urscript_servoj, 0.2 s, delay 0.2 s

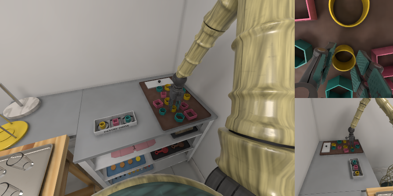R joints 145 22 -14 118 -22 -25 12, 589 -452 885, -2 1 -100, -28 -96 0, 40. Torso joints 622. Base. Head -24 41. Camera 127 -35 1479, 69 -31 -66, -41 -91 0
servoj([2.5350, 0.3878, -0.2512, 2.0667, -0.3923, -0.4359, 0.2154])
rq_move(163)
set_torso([0.622])
set_base([0.000, 0.000, 0.0000])
set_head([-0.4176, 0.7152])

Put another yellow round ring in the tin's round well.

servoj([2.6051, 0.3771, -0.2428, 2.0789, -0.3992, -0.4969, 0.2275])
rq_move(171)
set_base([0.000, 0.000, 0.0001])
